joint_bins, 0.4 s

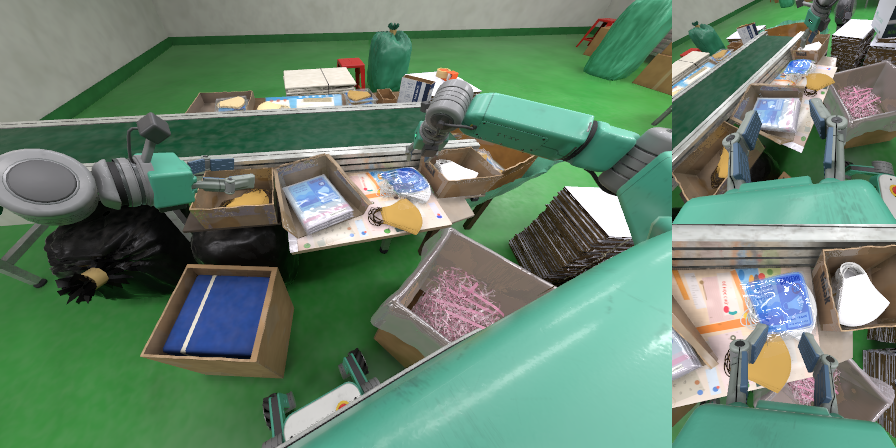R joints 59 70 119 109 52 84 71, 539 -507 845, 41 -28 -87, -56 -83 0, 40. L joints 117 32 55 118 -33 8 137, 489 -14 982, 31 -87 -38, -94 -34 0, 61. Torso joints 234. Base. Head -25 50. Camera 113 -35 1233, 58 -27 -77, -42 -91 0

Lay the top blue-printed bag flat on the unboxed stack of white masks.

128 141 129 143 120 118 129 144 128 128 128 128 128 128 128 133 128 128 128 128 128 128
